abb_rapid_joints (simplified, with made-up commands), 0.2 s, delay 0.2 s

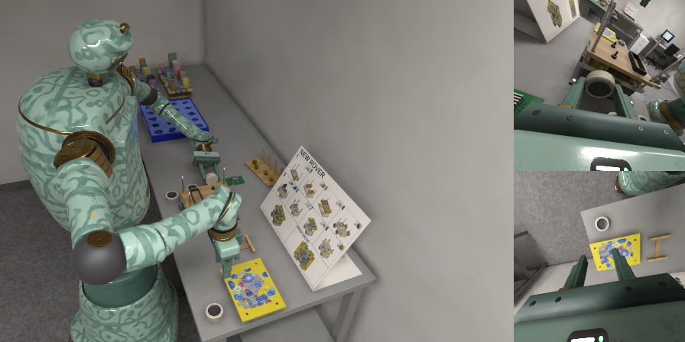R joints 112 78 -115 122 117 -97 58, 376 -369 224, 1 -1 -100, -26 97 -2, 45. L joints 19 60 -53 93 161 -53 95, 367 202 73, 17 -94 -31, -93 -25 26, 50. Torso joints 367. Base. Camera 326 -1008 1008, 15 79 -59, 99 -14 6
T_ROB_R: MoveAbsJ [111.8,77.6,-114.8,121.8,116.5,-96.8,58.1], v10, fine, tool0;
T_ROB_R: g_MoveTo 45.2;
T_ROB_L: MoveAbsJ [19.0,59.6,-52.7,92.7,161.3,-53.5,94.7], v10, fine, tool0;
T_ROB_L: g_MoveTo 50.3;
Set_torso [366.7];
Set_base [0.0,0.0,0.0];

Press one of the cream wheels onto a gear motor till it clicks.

T_ROB_R: MoveAbsJ [111.9,77.7,-114.7,121.9,116.6,-96.9,58.2], v10, fine, tool0;
T_ROB_L: MoveAbsJ [18.8,58.5,-52.2,93.1,159.2,-52.6,95.8], v30, fine, tool0;
T_ROB_L: g_MoveTo 37.8;
Set_base [0.1,-0.1,0.0];
